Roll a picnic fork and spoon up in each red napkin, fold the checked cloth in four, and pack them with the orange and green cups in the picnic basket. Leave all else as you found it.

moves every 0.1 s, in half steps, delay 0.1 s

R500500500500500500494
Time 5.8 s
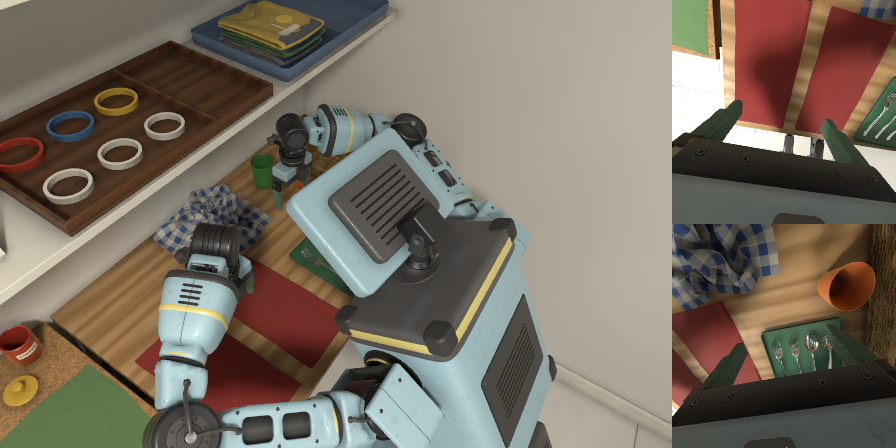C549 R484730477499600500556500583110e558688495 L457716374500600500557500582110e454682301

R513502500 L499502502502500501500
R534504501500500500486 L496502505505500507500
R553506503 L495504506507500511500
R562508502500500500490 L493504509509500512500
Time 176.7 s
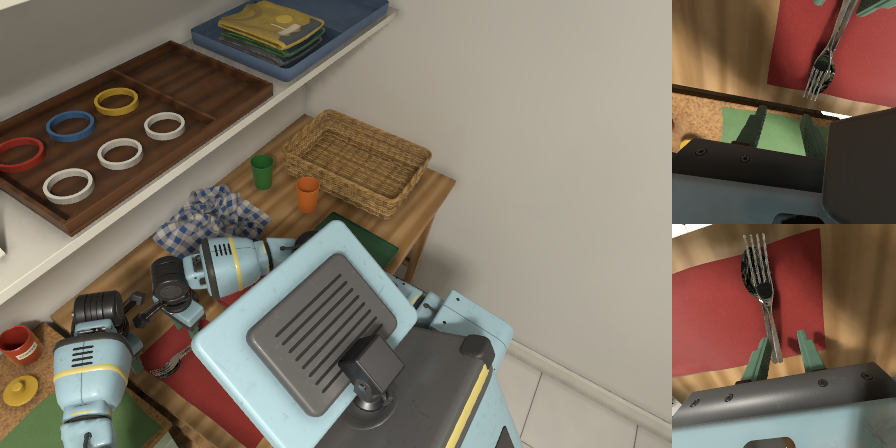C549 R425758388500600500416500554037e501706403 L400753362500600500582500443048e425702288

R483512550498504496503 L503534538498500499500
R486518540498504496500 L504532531498500496500
R489520534498504496500 L504526524498500496497
R494514521 L503514515
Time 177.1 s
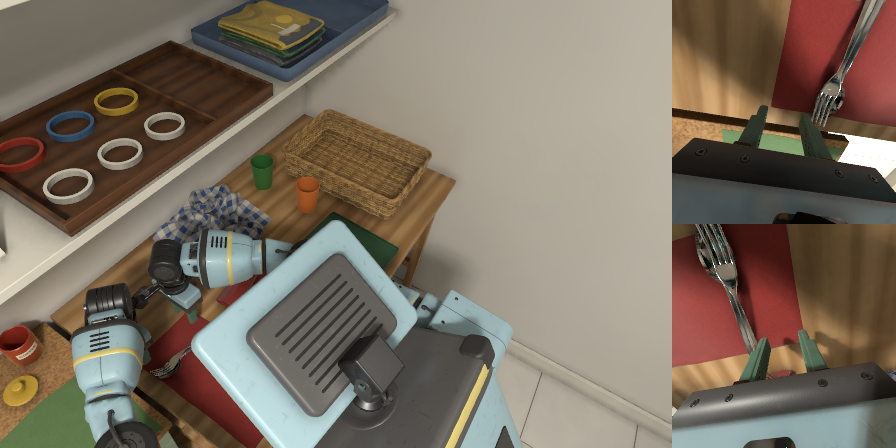C549 R422761399502600498417503556040e498708399 L400760369502600498582497443042e430707299

L501504506
R500500500
hold
R498502499 L500502500
R497510500 L500510500
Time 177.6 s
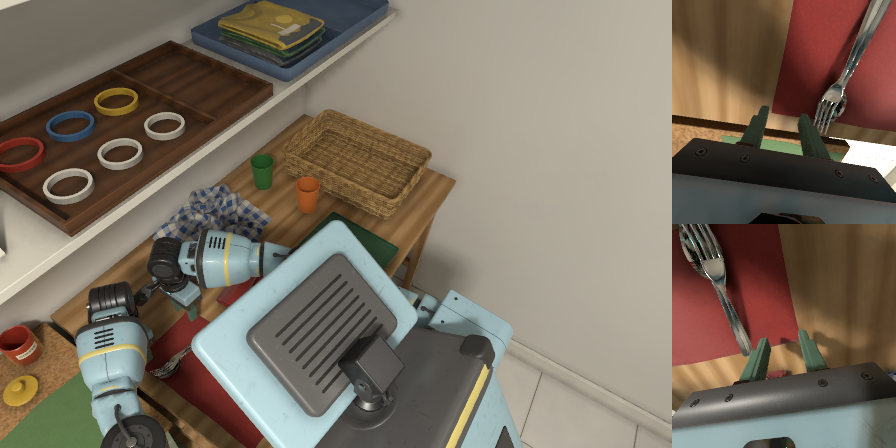C549 R421762400503600498418504556040e496709396 L401762371503600498582497443042e432708302

R499518502 L497518500
R499524502 L497522500
R498524503 L499524502
R496522502 L499524502
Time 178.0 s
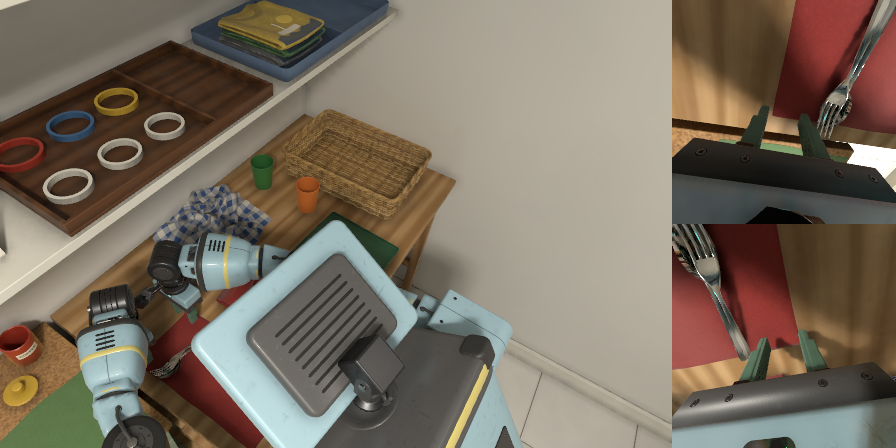C549 R421765400503600498418504556040e496711396 L400765371503600498582497443042e432710302

R496522502 L499522502
R499514502
L500504500
hold
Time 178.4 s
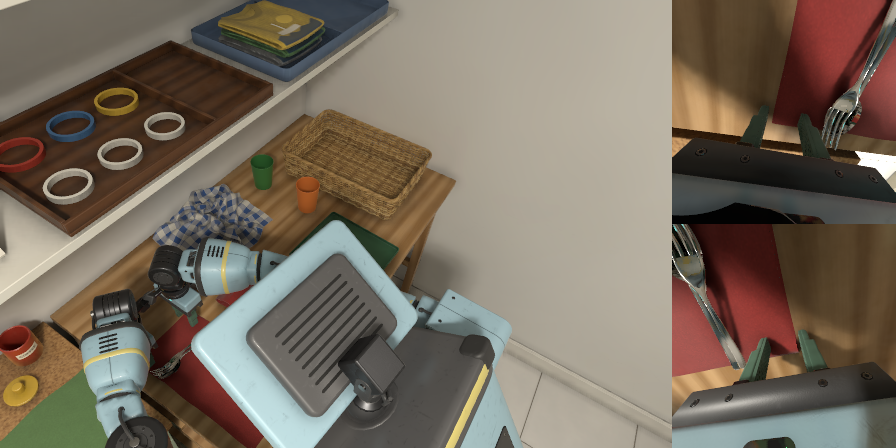C549 R420770401503600498417504556040e495714394 L400769371503600498582497443042e432712303

hold
hold
R500502500 L500504500
R500506500 L500506500
R500508500 L500506500
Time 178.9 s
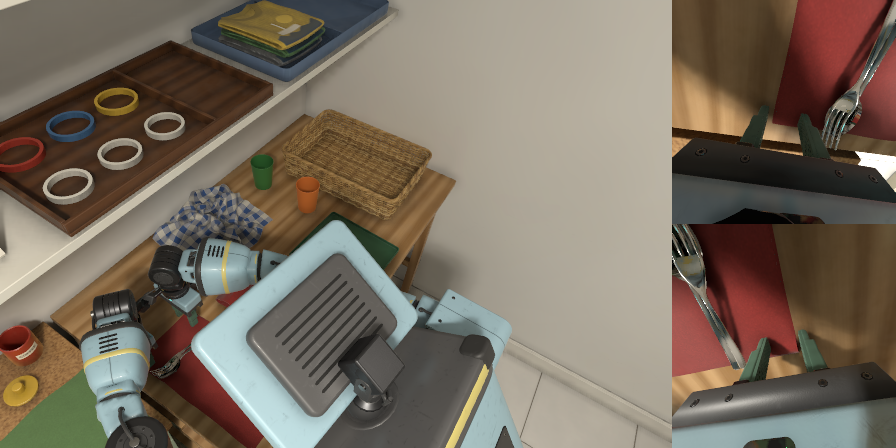C549 R420769401503600498418503556040e495714394 L400769371503600498582497443042e432713303

R500508500 L500506500
L500508500
R500510500498500499495 L500510500498500499493
R501508498 L501510498
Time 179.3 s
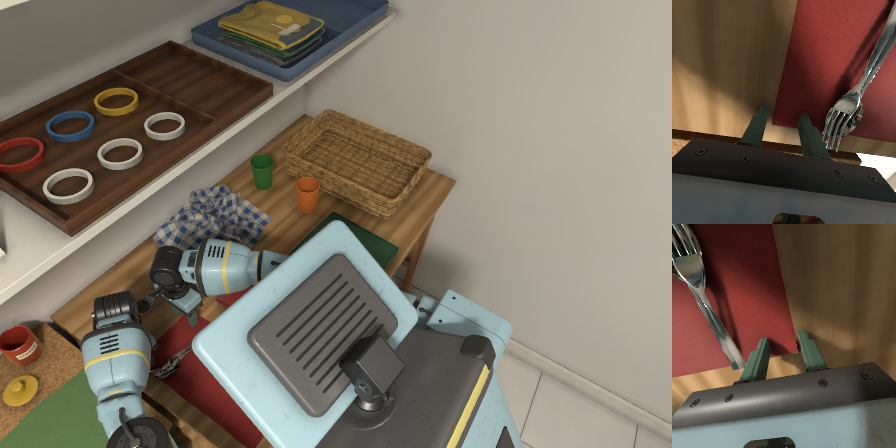C549 R420770401502600499417503556040e495714394 L400770371502600498582497443042e432713303

R507508495498500499495 L502510497500500500489
R508508493 L507508495
R508508493498500499494 L505508497500500500495
R508508493 L505508497
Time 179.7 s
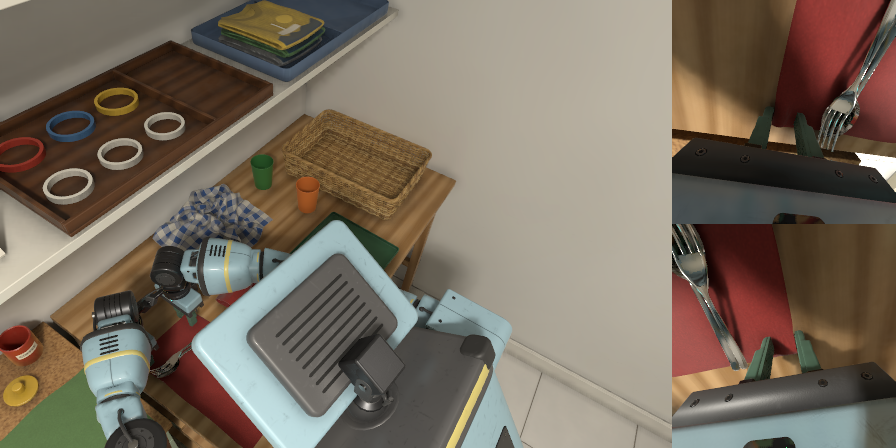C549 R420770401502600499417502556031e496714396 L401770370502600498582497443030e431713302

R507508498498502499495 L502508497500500500495
R507508498 L504508495
R504508498500500497495 L502508497500500500495
R505508497 L505508497
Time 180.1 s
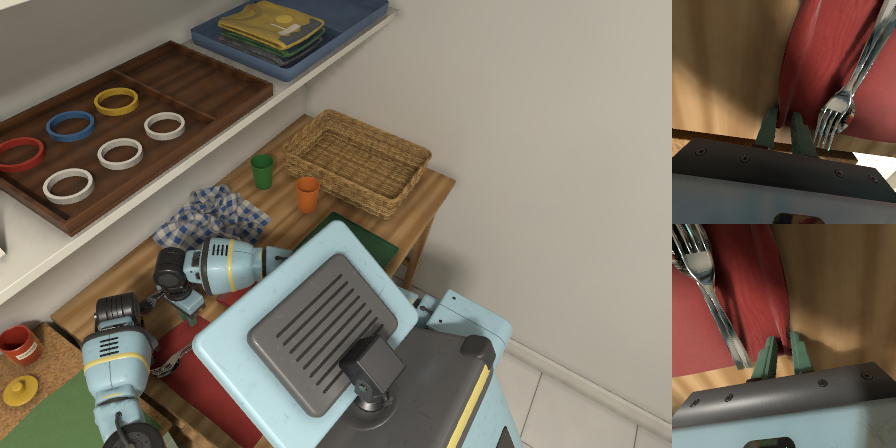C549 R422770400502600498418503557019e498714399 L402770370502600498582497443020e430713300

R504508498500500500495 L504508498500500497495
R504508498 L505508497
R504508498500500500497 L505508497500500500497
R505508497
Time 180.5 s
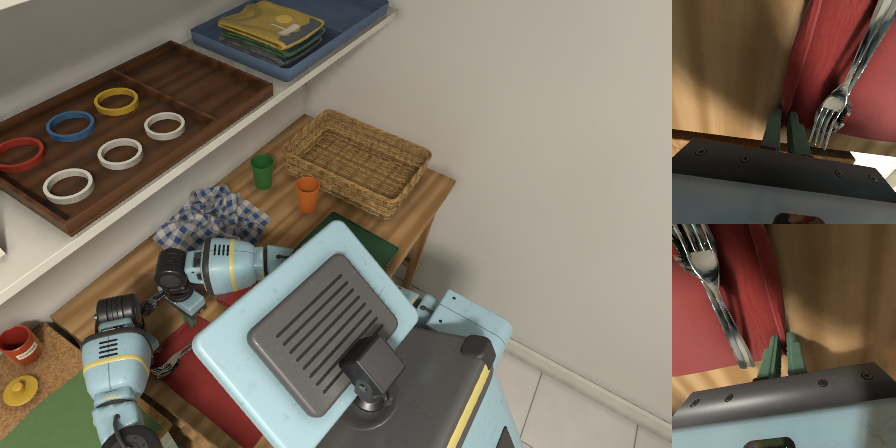C549 R423770399502600498418503557009e498714400 L403770369503600498582496443010e430713299

R507508498 L504508495
R507508498 L504508495
R504506498 L505508497
R504508498
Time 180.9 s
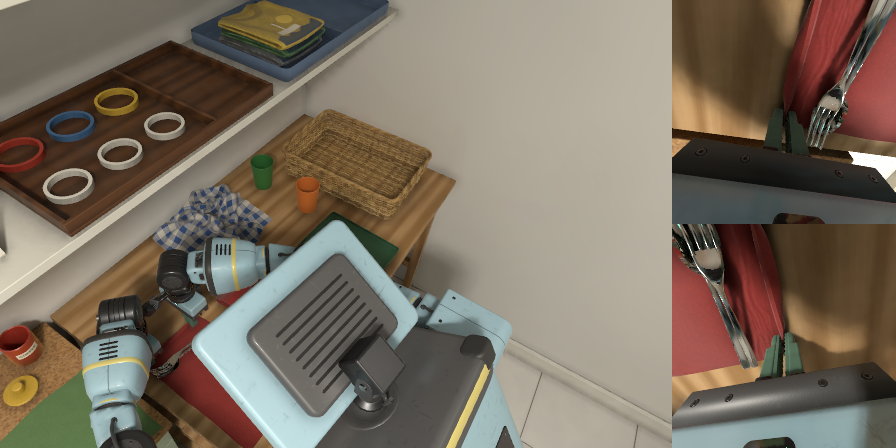C549 R424770398502600498418503557005e500714402 L403770368503600498582497443006e429713298

hold
hold
hold
hold
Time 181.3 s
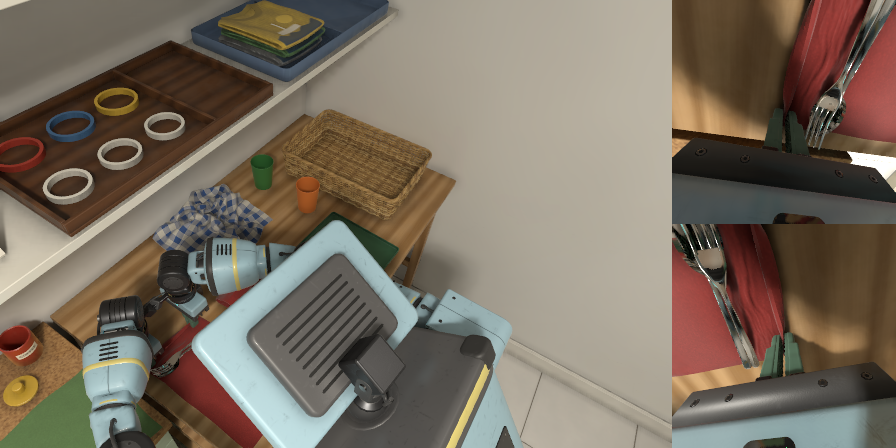C549 R424770398502600498418503557005e500714403 L404770368503600498582497444006e429713297

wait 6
R502506501 L501506498
R502498501 L501496498500500500500
R500488500502500501500 L500486497502500501500
R500476500 L498476499503500502495
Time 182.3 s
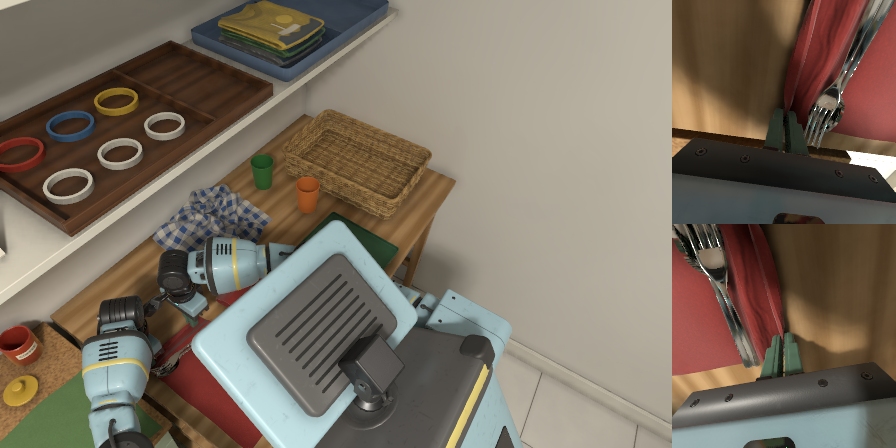C549 R424769398502600498418503557004e500714403 L404769368502600498582497443005e428713297

R503470500503500502500 L501470498503500505500
R507468498507500508500 L508468496505500509500
R511470493510500513500 L511468493509500512500
R514472488509500515500 L516474490510500513500
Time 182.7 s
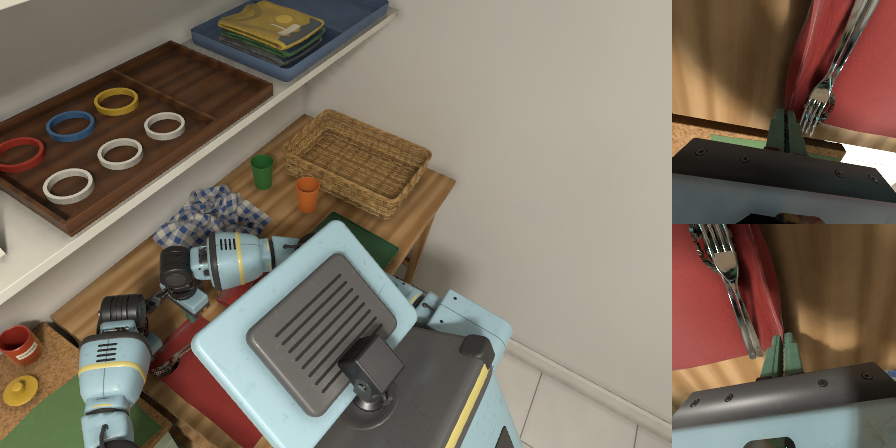C549 R425763398497600502418497556004e502710406 L405763367497600502582504443003e426709293

R520478488509500515500 L518480486510500513500
R521484486509500515500 L520484485510500513500
R521488486509500512500 L521488486509500512500
R520492488507500511500e521484522 L518494486506500512500e493486474
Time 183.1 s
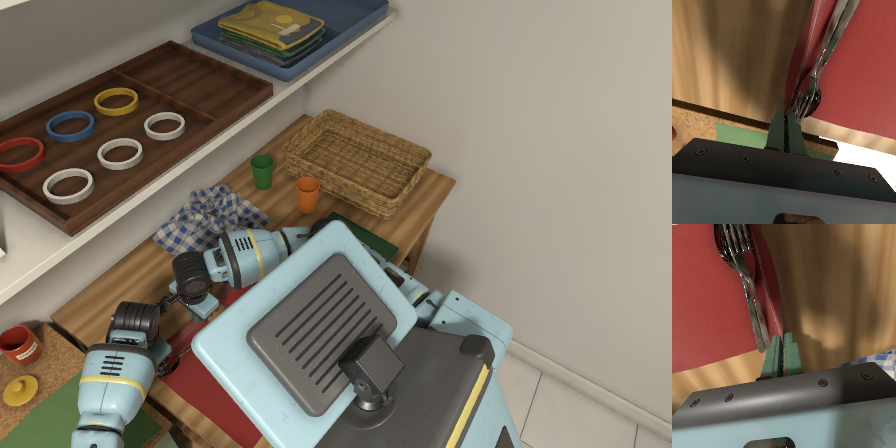C549 R429758395486599510419483556004e509707415 L409758365486599510581517444003e423706284

R517496488507500511500 L517496488505500509500e494484478
R509498495 L511498493e497492488
L502500497502500501500e498502496
R500502500
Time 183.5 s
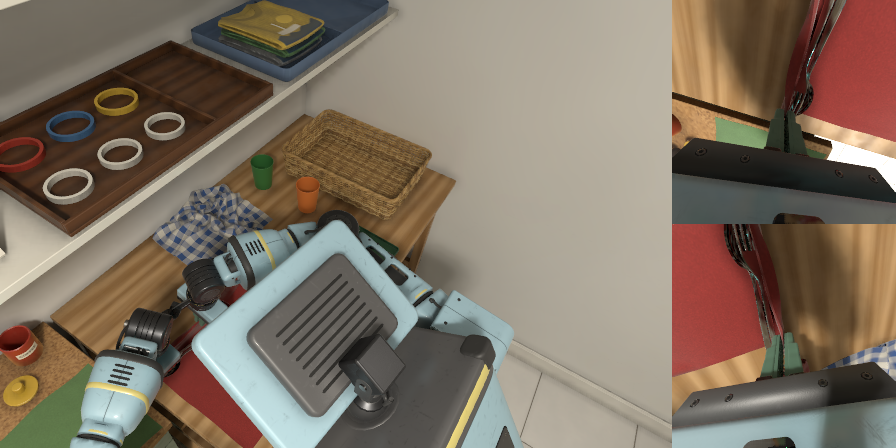C549 R432757393480597513420476555004e513704419 L412757362481597513580523445003e421704279

hold
hold
R507500495503500502500 L507502498502502504500
R513502490505500507500 L512502494505502507500
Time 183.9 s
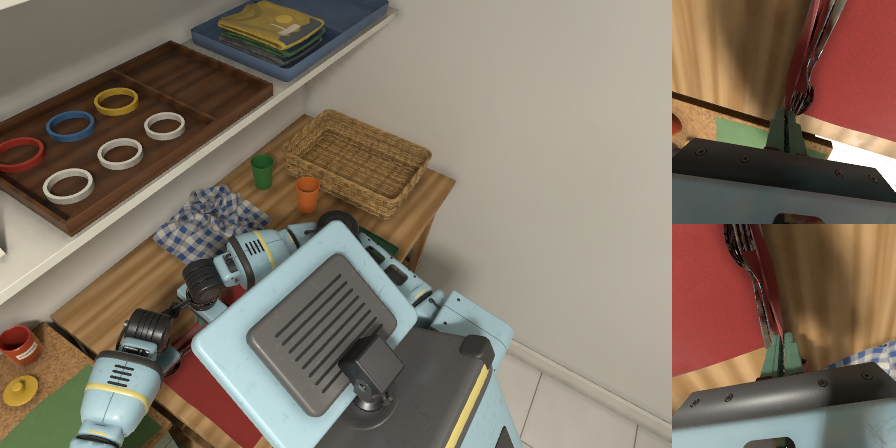C549 R432758392480597513420476555004e513705419 L412757362480597514580524445003e421704279

R517504488505500509500 L516502490505500509500
R520506488505500509500 L517504488505500509500
R520508488505500509500 L516506490505500509500
R520510485505500509500 L516508490505500509500
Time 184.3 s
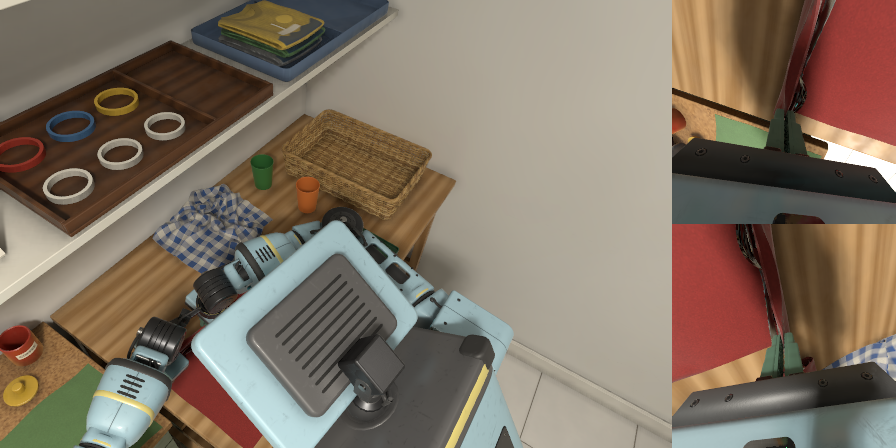C549 R436759390474595518422468554004e515704421 L416758360474595518578532446003e420704275

R518514486507500508500 L514512488507500508500
R517518488507500508500 L513514490507500508500
R516520490505500507500 L512516491505500507500
R515522491503500505500 L513516493505500507500
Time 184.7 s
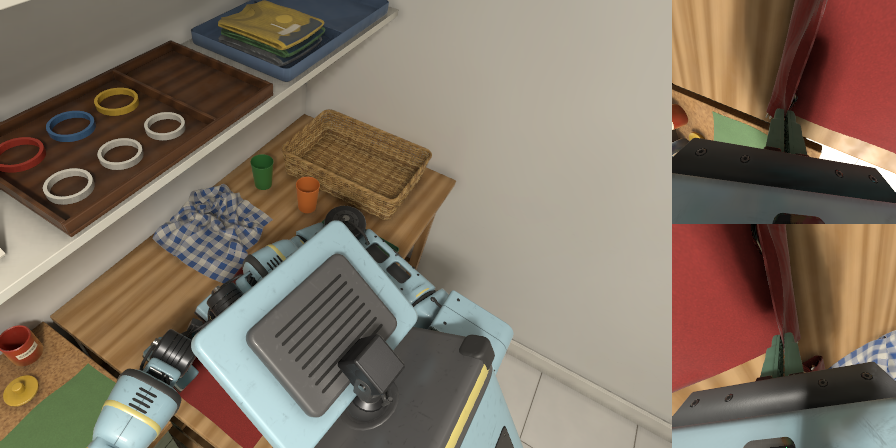C549 R440762387468592522424461552004e517705423 L419761358467592522576539448003e419705272

R511522493503500505500 L511516493503500505500
R508518493503500505500e502502501 L507514495503500505500
R505510497
hold
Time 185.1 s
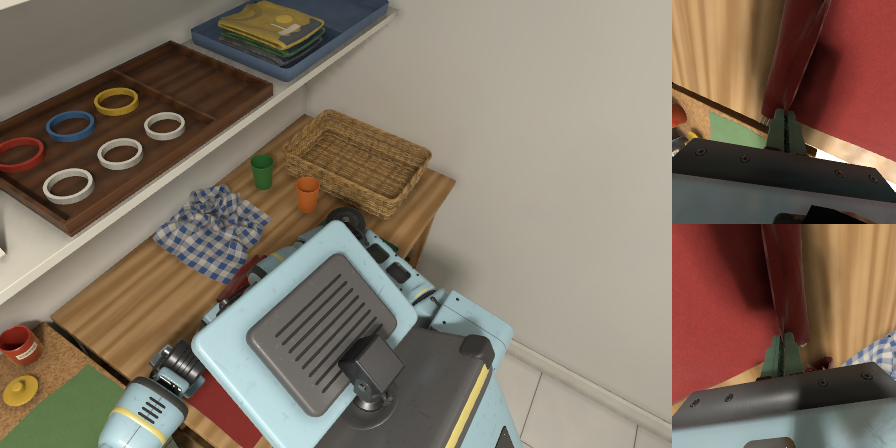C549 R442766385464590524426457551004e518707424 L421764357464590525574544449003e419707270

L500500500
hold
hold
hold
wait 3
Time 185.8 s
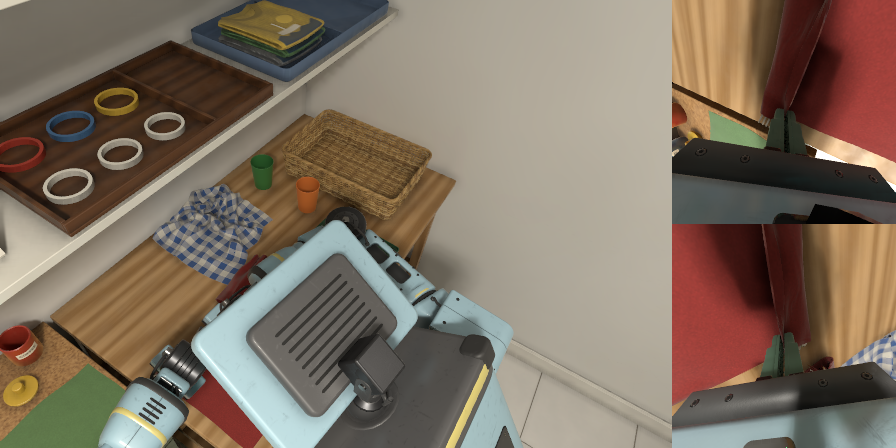C549 R443766385464590524426457551004e518707424 L421764357464590525574544449003e419707270

hold
hold
R503502500502500501516 L501502498500500500517
L502502497
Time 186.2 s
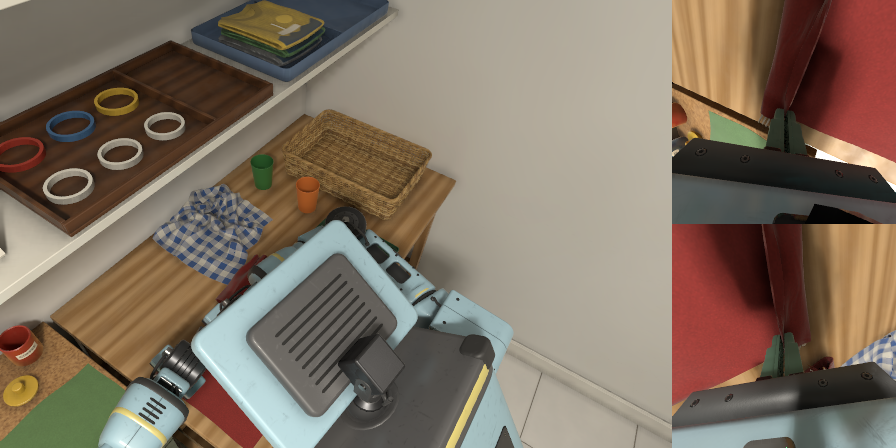C549 R442766385464590524426457551004e518707424 L421764357464590525574544449003e419707270

hold
R500502500
hold
hold
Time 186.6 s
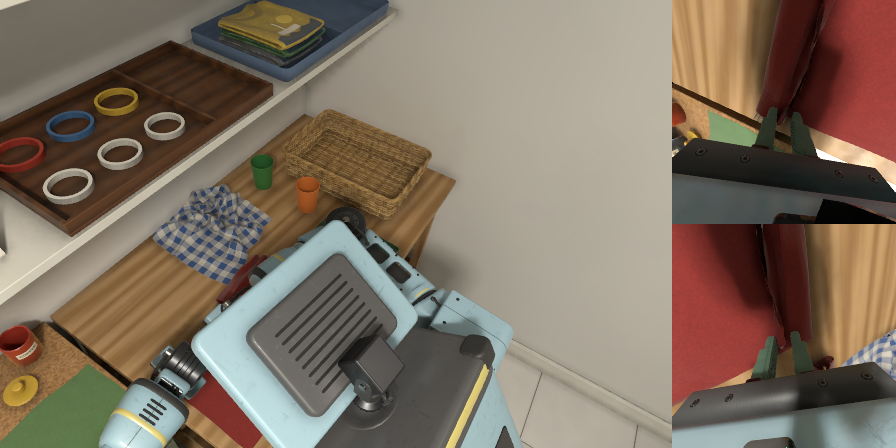C549 R443767385464590525426456551020e518707424 L421764356464590525574544449020e419707270

hold
R509486495498502499500 L509488495498500499500
R517474488497502498503 L519474489497500495503
R524470483495500496500 L525470484497500495500e501478493
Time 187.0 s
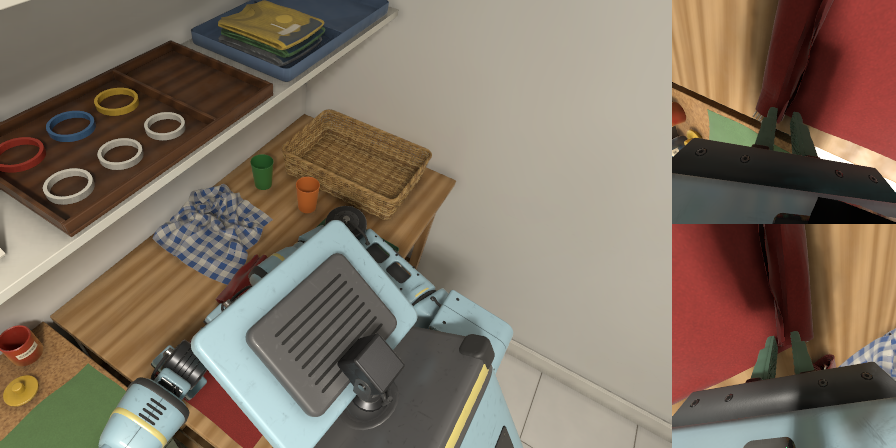C549 R444765384465590525426457552021e518707424 L422762356465590524574543449021e419706270

R529474479495500493505 L529478479495500493506e501480493
R536476477493500489500 L538482474493500489500e501486493
R541478474493500487506 L543486470490500487506e501486496
R546482470491500485500 L551488467490500487500
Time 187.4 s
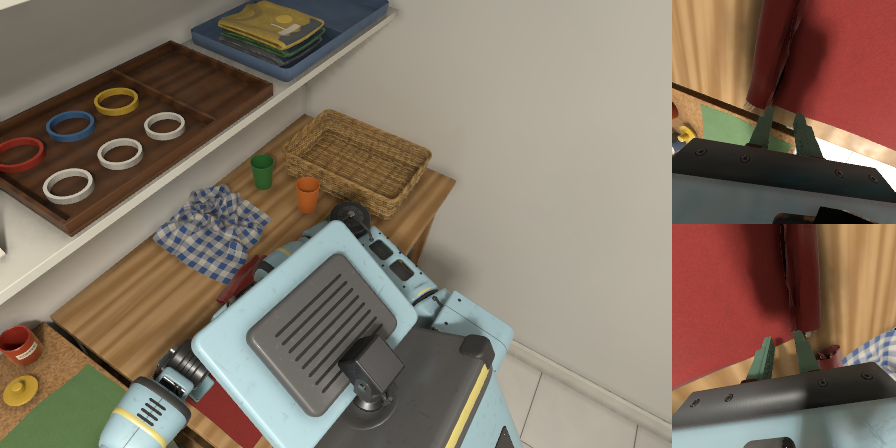C549 R451759380470593520424464553034e520703425 L430757351471593520577536447035e419703268

R550486465490500484506 L557492463490500484505
R553488465490500484500 L558494462490500484500
R554494463491500485500e505492504 L558498462488500486500
R554500463491500488500e505494504 L558500462490500487500
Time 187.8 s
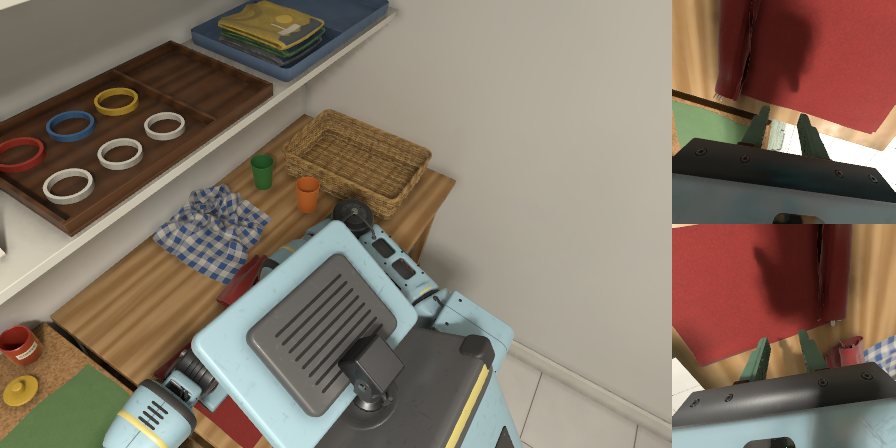C549 R461756373479597514421475555040e521702425 L440756344480597514580525445040e419701267

R554502463493500489500e500500500 L555502462493500489500
R553506465493500489500e498504499 L553506465495500491500
R550508465495500491500e499506502 L553510465495500491500
R549510467493500492500e498502499 L551512467493500492500
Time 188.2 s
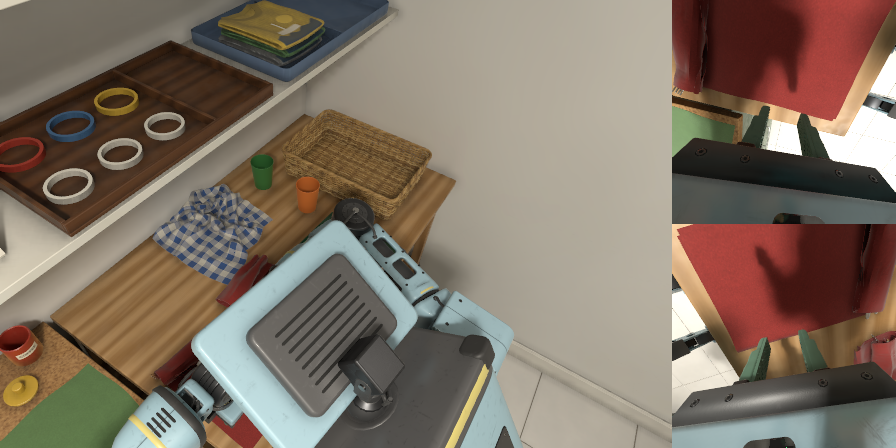C549 R473757365488599509419485556040e521701426 L453756336488599508581515444040e419701266

R549512467493500492500e497506498 L547514469493500492500
R546512470495500493500 L545514469495500491500
R542514472496500492500 L541516471496500492500
R537516476496500492500 L535516474497500495500
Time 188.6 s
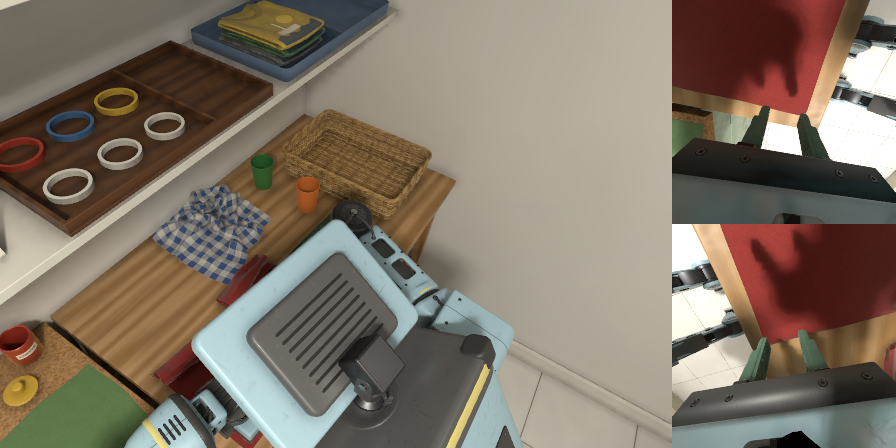C549 R485760357493600504418492557040e520703425 L465760328495600504582507443040e419702267

R530514478497500495500 L530514481495500496500
R518508486 L517508491
L505502497
hold
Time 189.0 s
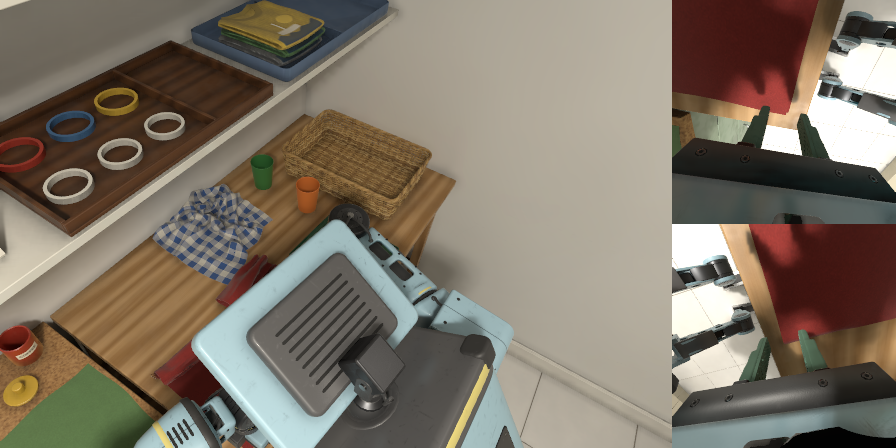C549 R490762353497600502418496557040e519705424 L470762324497600502582504443040e419704268

hold
R498510503 L499510502
R495520503 L496520502
R495524503 L496522502501500498500
R496522502498498499500 L496520502
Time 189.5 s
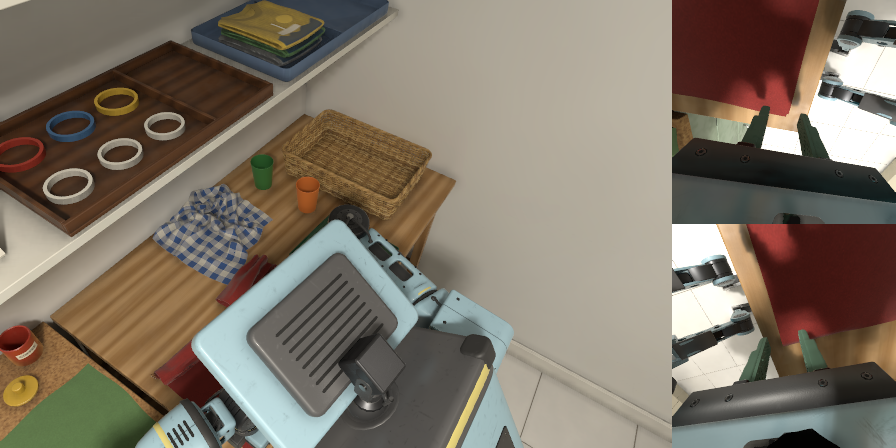C549 R490764354497600502418496557040e519706425 L470764324497600502582503443040e419706268

R496522502 L496522502e500508500
R495520503 L497522500e500506500
R498512503 L497512500
hold
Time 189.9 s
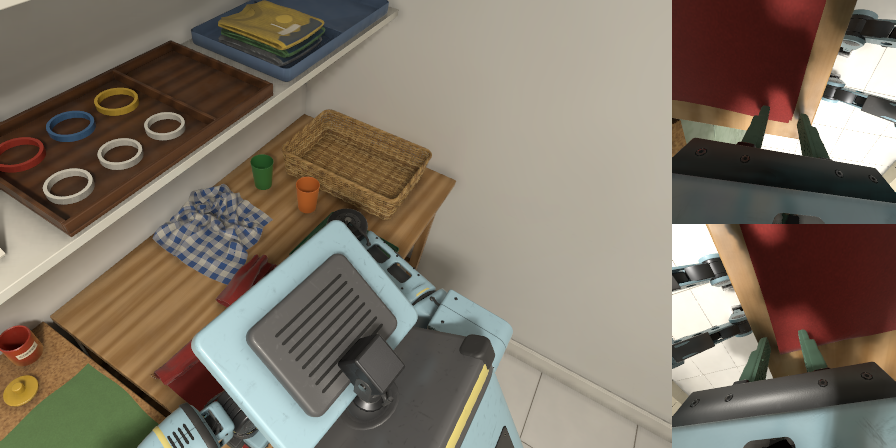C549 R488769354497600502418497556040e519710425 L469769325498600502582503443040e419708267

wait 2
L500500500
R500502500 L500502500
R500504500 L500504500
R500506500 L500506500
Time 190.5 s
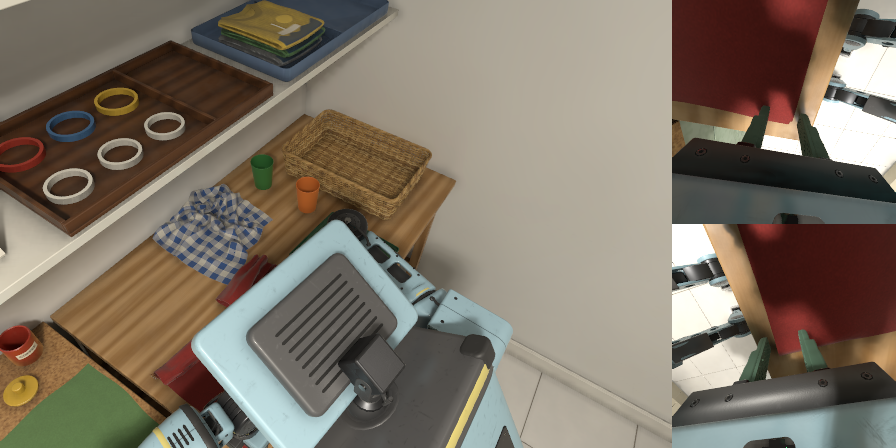C549 R488770355497600502418497556040e519710425 L469770325498600502582503443040e418708267

R500506500 L500506500
R500506500 L500506500
R498506499500500500495 L500506500500500500495
R497506500 L499506502
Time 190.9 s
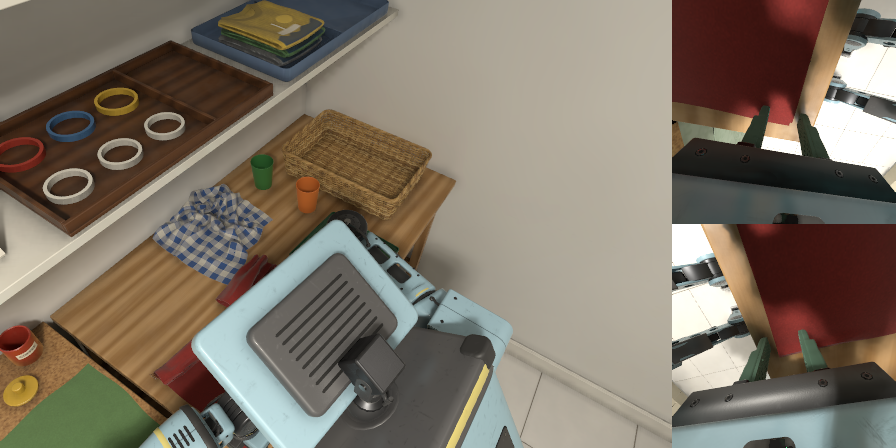C549 R489771355497600502418497556040e519711425 L469770325497600502582504443040e418709267

R496506502500500500494 L496506502498500499495
R495506503 L495506503
R495504503500500500495 L495504503498500499495
R493504505 L495506503
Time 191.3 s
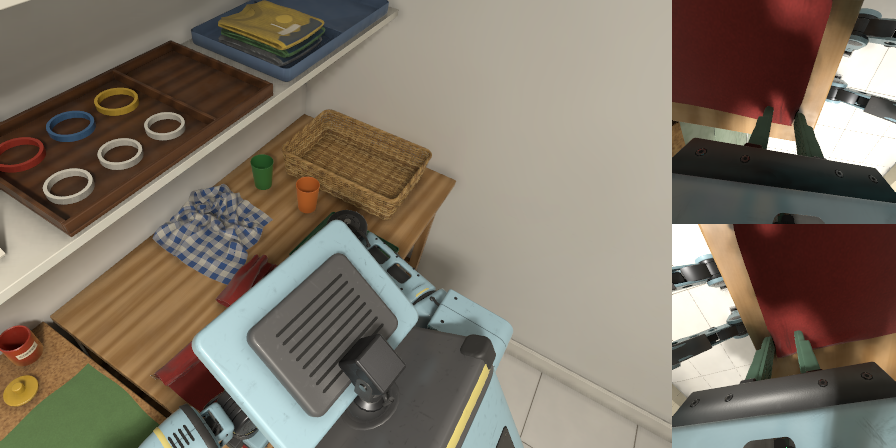C549 R488771355497600502418496556029e519711425 L468770325497600502582504443030e419709267

R495506503498500499496 L495506503501500498495
R493506505 L495506503
R495504503500500500495 L495504503498498499495
R493504505 L493506505
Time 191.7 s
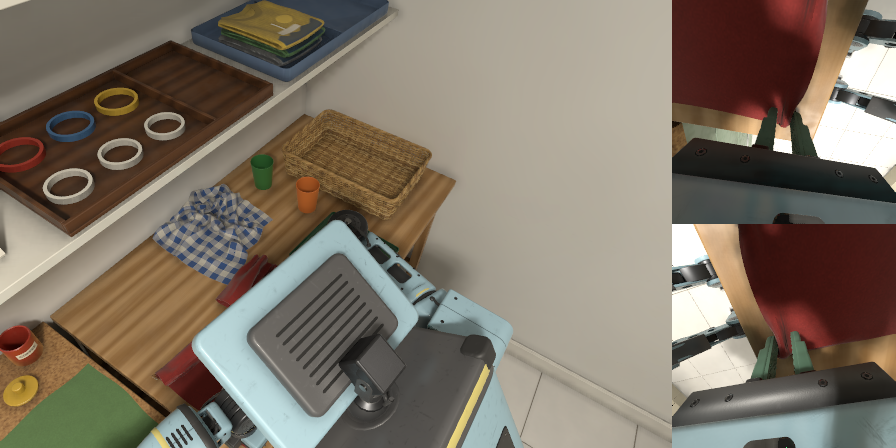C549 R487771355497600502417497556020e519711425 L467770326498600503582504443020e418709267

R495506503498500499495 L495506503500500500496
R495506503 L493506502
R496506505501500498497 L493506502500500500497
R493504505 L493504502
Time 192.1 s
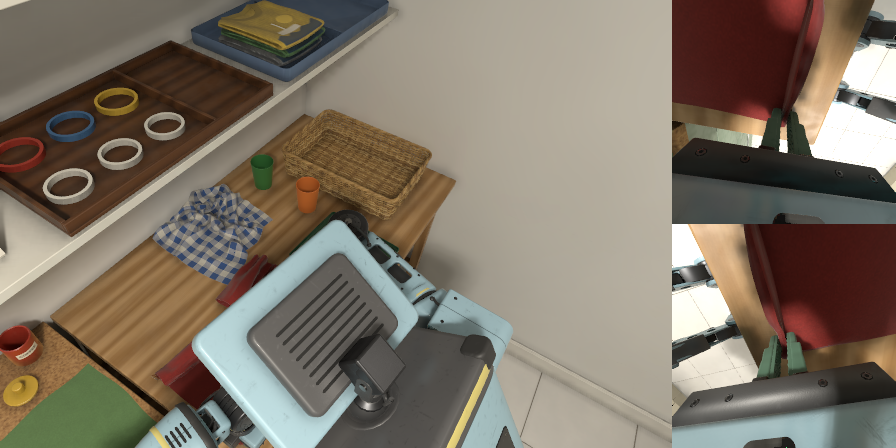C549 R486771356497600501417497556010e520711425 L466770327497600502582503443010e418709267

R493504505 L495506503498500499495
R493506505 L493506505
R493506505 L495506503
L496504502
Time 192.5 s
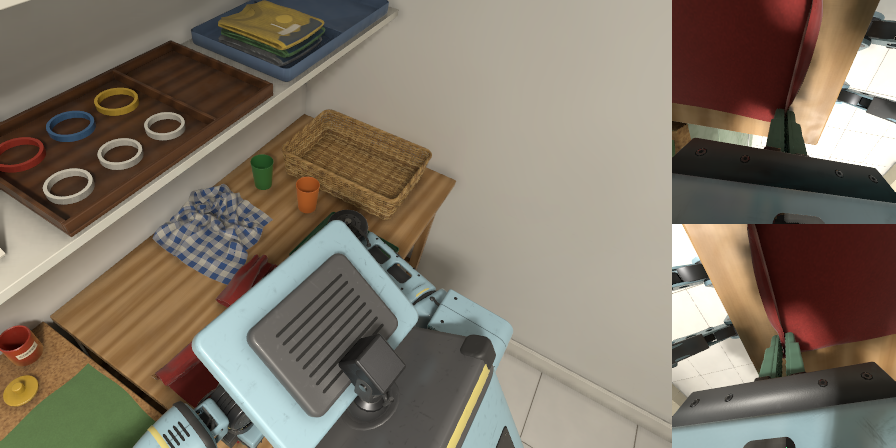C549 R485771357497600502417497556007e519711425 L465770327498600502582503443003e418709267

R498504503
L497506500
hold
hold
hold
